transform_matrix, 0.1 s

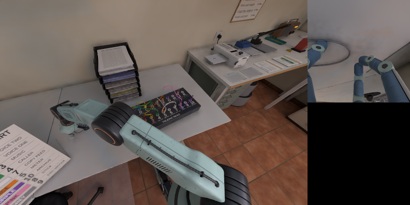R 460 583 764, 5 39 -92, -59 75 28, 43, tips 0 -71 147, 7 4 147, -8 4 147. Base. Camera 53 184 1394, 58 -21 -79, -34 -94 0
matrix: -0.802 -0.594 0.055 0.460 -0.531 0.752 0.391 0.583 -0.274 0.284 -0.919 0.764; gripper: 0.043; thumb: 0.000 -0.071 0.147; index: 0.007 0.004 0.147; middle: -0.008 0.004 0.147
base: 0.000 0.000 0.000

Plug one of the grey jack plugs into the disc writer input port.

matrix: -0.803 -0.595 0.031 0.437 -0.540 0.750 0.381 0.570 -0.250 0.290 -0.924 0.760; gripper: 0.046; thumb: 0.000 -0.076 0.147; middle: -0.007 0.004 0.147
